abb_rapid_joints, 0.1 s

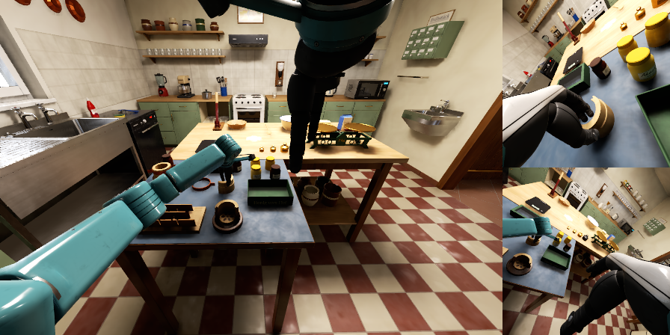R joints 138 4 -76 90 -88 104 -94, 407 47 376, 0 0 -100, 100 0 0, 96, tips 15 -12 123, 21 106 124, 4 106 125. L joints 76 30 -53 66 26 -91 68, 673 343 63, 0 0 -100, -68 -73 0, 24, tips 15 -27 124, 24 -67 125, 7 -67 125. Torso joints 274. Camera 165 33 473, 80 31 -51, 36 -93 0
T_ROB_R: MoveAbsJ [137.6,4.3,-75.9,89.9,-88.1,104.3,-93.9], vmax, fine, tool0;
T_ROB_R: g_MoveTo 96.0;
T_ROB_R: Set_thumb [15.0,-12.0,123.1];
T_ROB_R: Set_index [21.2,105.6,124.3];
T_ROB_R: Set_middle [4.0,106.3,125.3];
T_ROB_L: MoveAbsJ [76.5,30.4,-52.6,66.1,26.3,-91.0,68.0], vmax, fine, tool0;
T_ROB_L: g_MoveTo 24.4;
T_ROB_L: Set_thumb [15.3,-27.3,124.3];
T_ROB_L: Set_index [24.0,-66.5,125.4];
T_ROB_L: Set_middle [6.7,-66.9,125.2];
Set_torso [273.8];

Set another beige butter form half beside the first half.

T_ROB_L: MoveAbsJ [75.2,30.3,-52.7,65.9,25.8,-89.8,68.6], vmax, fine, tool0;
T_ROB_L: g_MoveTo 15.4;
T_ROB_L: Set_thumb [15.3,-31.8,124.3];
T_ROB_L: Set_index [24.0,-62.2,125.3];
T_ROB_L: Set_middle [6.8,-62.5,125.1];
